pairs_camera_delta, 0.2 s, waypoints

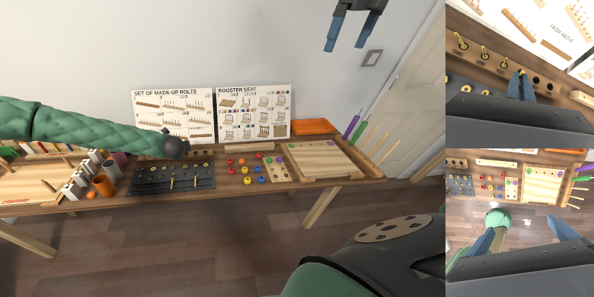R 332 -280 460, 0 75 66, 92 -27 30, 110. L -198 9 820, -7 6 100, 94 -32 9, 6. Base. Camera 618, 0 -75 -66

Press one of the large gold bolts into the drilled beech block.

R: position x=+0 y=+0 z=+0 rotation rx=+0.1 ry=+0.0 rz=+0.0 | L: position x=+9 y=-6 z=+25 rotation rx=-1.4 ry=+0.8 rz=+13.3 grip=-6 | base forward=-1 left=+0 turn_left=+0.0
